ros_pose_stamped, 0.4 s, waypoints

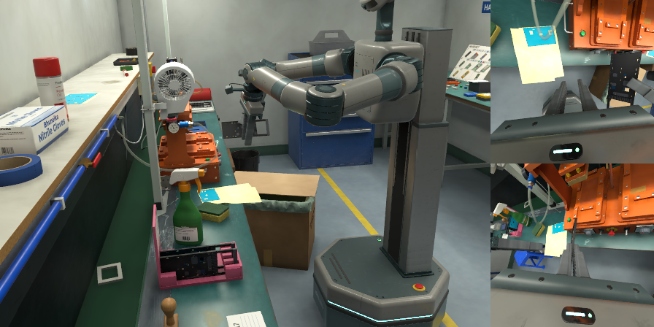R 602 -51 201, 48 49 -73, 1 -83 -56, 5. L 602 114 179, 11 -27 -96, 14 -95 28, 29. Base. Camera 780 1656 632, -10 -94 -33, -99 12 -3
right_pose: {position: {x: 0.6015, y: -0.0509, z: 0.2012}, orientation: {x: -0.927, y: 0.066, z: -0.237, w: 0.283}}
right_gripper: {position: 0.0052}
left_pose: {position: {x: 0.6019, y: 0.1138, z: 0.1789}, orientation: {x: 0.986, y: 0.076, z: 0.047, w: 0.140}}
left_gripper: {position: 0.0288}
base: {forward: 0.0000, left: 0.0000, turn_left: 0.000}

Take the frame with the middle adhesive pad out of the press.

right_pose: {position: {x: 0.5802, y: 0.0223, z: 0.2012}, orientation: {x: -0.961, y: 0.024, z: -0.252, w: 0.109}}
right_gripper: {position: 0.0000}
left_pose: {position: {x: 0.6699, y: 0.1760, z: 0.1389}, orientation: {x: 0.997, y: 0.077, z: 0.002, w: 0.011}}
base: {forward: -0.0002, left: 0.0001, turn_left: 0.000}
